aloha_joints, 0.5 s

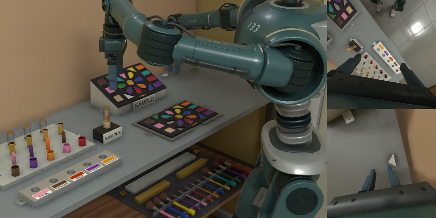R joints 39 70 -45 35 -94 75 -85, 343 -718 881, 1 1 -100, 70 -72 0, 33. L joints 102 14 -92 82 -78 92 -112, 481 17 1125, 0 0 -100, 0 100 0, 110. Torso joints 478. Base. Camera 283 1395 1672, 4 -91 -42, -100 -6 3
[1.783, 0.250, -1.611, 1.431, -1.369, 1.612, -1.959, 1.00, 0.676, 1.226, -0.794, 0.614, -1.643, 1.302, -1.486, 0.30, 0.478, 0.000, 0.000, 0.000]

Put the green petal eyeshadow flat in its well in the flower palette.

[1.783, 0.250, -1.611, 1.432, -1.369, 1.612, -1.958, 1.00, 0.675, 1.227, -0.794, 0.615, -1.642, 1.301, -1.485, 0.30, 0.478, -0.025, -0.032, 0.000]
